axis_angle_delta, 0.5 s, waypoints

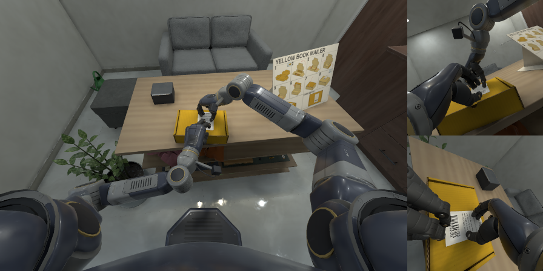R 551 -15 81, 2 2 -100, 63 78 3, 39, tips 16 20 125, 24 73 125, 7 74 125, -10 40 66, -21 39 60. L 450 -13 103, 71 -33 -62, -65 1 -76, 15, tips 15 -31 124, 24 -60 125, 6 -61 125, -10 -41 66, -21 -39 59. Base. Head 0 54. Camera 101 0 553, 58 0 -81, 0 -100 0

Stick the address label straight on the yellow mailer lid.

right position: 0.2 -0.2 -1.4; rotation: 0.54 -0.82 0.19 0.5; gripper: 3.7; thumb: -0.2 0.1 0.0; index: 0.0 0.0 0.1; middle: 0.0 -0.1 0.0; ring: 0.0 0.0 0.0; little: 0.0 0.0 -0.1
left position: 0.4 -0.1 -0.1; rotation: 0.12 0.99 0.11 0.1; gripper: 1.5; thumb: 0.0 -0.1 0.0; index: 0.0 -0.2 0.0; middle: 0.0 -0.1 0.0; ring: 0.0 0.1 0.0; little: 0.0 0.0 0.0
base: 0.0 0.0 0.0
